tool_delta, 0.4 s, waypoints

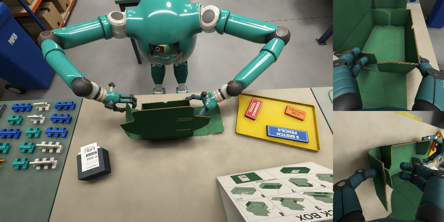R -229 667 368, 58 81 4, 81 -58 5, 45, tips 0 -32 130, 12 30 130, -12 30 130. L 48 722 366, -85 49 -19, -17 8 98, 110, tips 0 66 145, 12 -68 146, -12 -56 148. Base. Camera 785, -8 89 45, 100 9 0

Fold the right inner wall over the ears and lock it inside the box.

R498569521481501501499t500502500i500500500m500500499 L485499504498498492496t500496501i500506502m500495500 B500500500
